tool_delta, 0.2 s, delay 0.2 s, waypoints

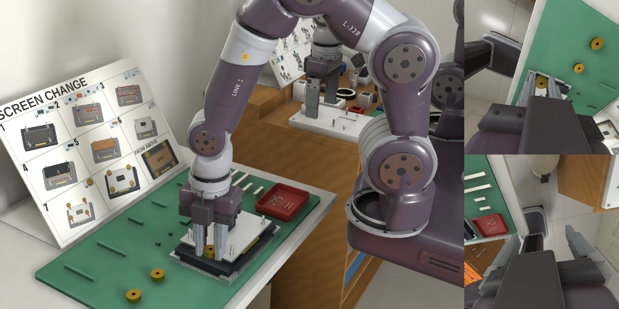R 215 505 1210, 0 100 0, 54 0 84, 94. L -33 593 772, -1 100 -1, -94 0 33, 25. Base. Camera 682, 0 47 88, 100 -1 0

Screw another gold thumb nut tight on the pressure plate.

R500500500500500500500 L478481500500499415495 B500500500
